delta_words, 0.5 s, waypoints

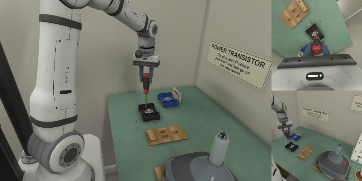R 45 327 717, 0 100 -1, -95 1 32, 31. Camera 1285, -1 47 88, 100 1 0

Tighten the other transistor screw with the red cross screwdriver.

R up 4 ccw 18 close 9
